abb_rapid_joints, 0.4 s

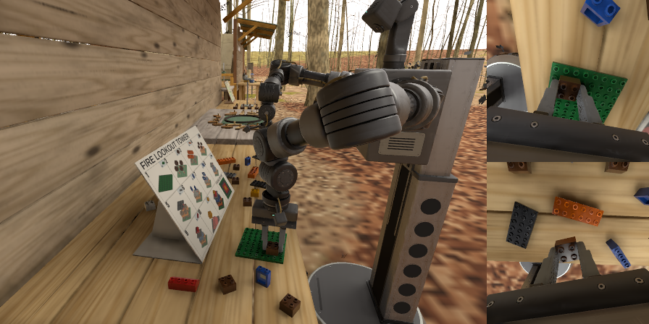R joints 102 18 -111 112 -70 4 -21, 468 -133 849, 0 0 -100, 39 -92 0, 31. L joints 103 61 -126 123 -65 -8 55, 392 403 790, 0 0 -100, 100 -5 0, 31. Torso joints 663. Base. Camera 371 997 1237, 16 -93 -34, -98 -18 1
T_ROB_R: MoveAbsJ [101.5,18.5,-110.8,111.6,-70.2,4.1,-20.9], vmax, fine, tool0;
T_ROB_R: g_MoveTo 30.5;
T_ROB_L: MoveAbsJ [102.6,61.0,-126.3,122.8,-65.2,-8.3,55.3], vmax, fine, tool0;
T_ROB_L: g_MoveTo 30.5;
Set_torso [663.0];
Set_base [0.0,0.0,0.0];

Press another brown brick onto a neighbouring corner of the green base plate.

T_ROB_R: MoveAbsJ [101.5,18.4,-110.8,111.5,-70.2,4.1,-20.9], vmax, fine, tool0;
T_ROB_R: g_MoveTo 0.0;
T_ROB_L: MoveAbsJ [102.2,61.0,-126.3,122.0,-64.9,-8.2,54.6], vmax, fine, tool0;
T_ROB_L: g_MoveTo 0.0;
